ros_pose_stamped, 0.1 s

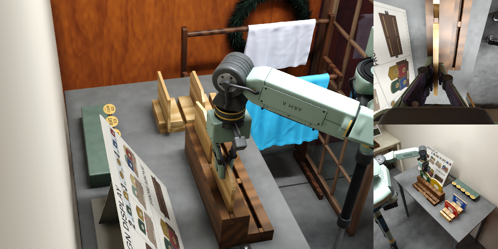R 657 116 178, 1 0 -100, -100 0 -1, 7. Base. Camera 971 972 1006, -20 -76 -62, -97 23 2
pose: {position: {x: 0.6571, y: 0.1158, z: 0.1778}, orientation: {x: -0.709, y: 0.706, z: -0.001, w: 0.003}}
gripper: {position: 0.0073}
base: {forward: 0.0000, left: 0.0000, turn_left: 0.000}

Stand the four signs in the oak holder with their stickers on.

pose: {position: {x: 0.6570, y: 0.1158, z: 0.1778}, orientation: {x: -0.709, y: 0.706, z: -0.001, w: 0.003}}
gripper: {position: 0.0265}
